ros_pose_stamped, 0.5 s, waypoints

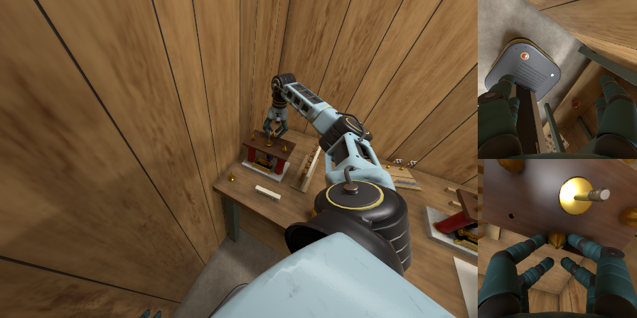R 460 -590 934, 0 0 -100, 78 62 0, 29, tips 18 -23 130, 19 22 130, -19 12 128, -19 -13 128. L 239 171 709, 11 -37 -92, 67 -65 34, 112, tips 19 66 131, 19 -66 131, -19 -66 131, -19 66 131. Base. Head -42 45. Camera 112 -56 1375, 53 -47 -71, -67 -74 0
right_pose: {position: {x: 0.4601, y: -0.5895, z: 0.9335}, orientation: {x: -0.435, y: -0.900, z: -0.001, w: 0.003}}
right_gripper: {position: 0.0288}
right_thumb: {thumb_x: 0.0180, thumb_y: -0.0231, thumb_z: 0.1300}
right_index: {index_x: 0.0186, index_y: 0.0219, index_z: 0.1303}
right_middle: {middle_x: -0.0186, middle_y: 0.0124, middle_z: 0.1280}
right_ring: {ring_x: -0.0186, ring_y: -0.0126, ring_z: 0.1283}
left_pose: {position: {x: 0.2395, y: 0.1709, z: 0.7093}, orientation: {x: 0.909, y: 0.366, z: -0.020, w: 0.198}}
left_gripper: {position: 0.1117}
left_thumb: {thumb_x: 0.0186, thumb_y: 0.0661, thumb_z: 0.1311}
left_index: {index_x: 0.0186, index_y: -0.0661, index_z: 0.1310}
left_middle: {middle_x: -0.0186, middle_y: -0.0661, middle_z: 0.1310}
left_ring: {ring_x: -0.0186, ring_y: 0.0661, ring_z: 0.1310}
base: {forward: 0.0000, left: 0.0000, turn_left: 0.000}
head: {pan: -0.731, tilt: 0.784}

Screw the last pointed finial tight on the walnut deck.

right_pose: {position: {x: 0.4673, y: -0.5797, z: 0.9332}, orientation: {x: -0.125, y: -0.992, z: 0.001, w: 0.000}}
right_gripper: {position: 0.0306}
right_thumb: {thumb_x: 0.0189, thumb_y: -0.0231, thumb_z: 0.1310}
right_index: {index_x: 0.0186, index_y: 0.0243, index_z: 0.1305}
right_middle: {middle_x: -0.0186, middle_y: 0.0227, middle_z: 0.1307}
right_ring: {ring_x: -0.0186, ring_y: -0.0230, ring_z: 0.1309}
left_pose: {position: {x: 0.2394, y: 0.1705, z: 0.7095}, orientation: {x: 0.909, y: 0.366, z: -0.019, w: 0.197}}
base: {forward: -0.0001, left: 0.0000, turn_left: 0.000}
